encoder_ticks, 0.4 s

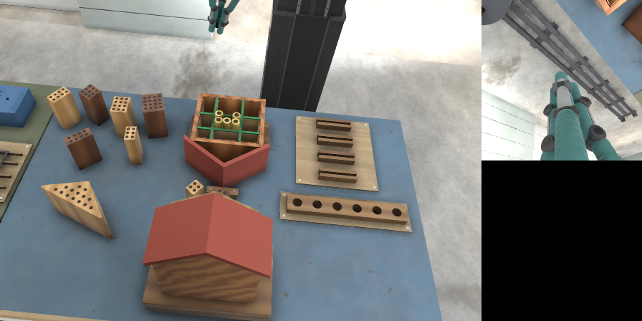R joints 74 -55 18 132 -32 43 -102, 316 -289 1043, -15 -18 -97, 99 -2 -15, 10. Torso joints 873. Base. Camera 1177 -196 1666, -58 0 -81, -8 100 6
2887,1419,2253,3545,1684,2541,885,10,873,0,0,2048

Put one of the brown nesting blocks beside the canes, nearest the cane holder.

2884,1431,2278,3526,1685,2533,901,10,873,0,0,2048
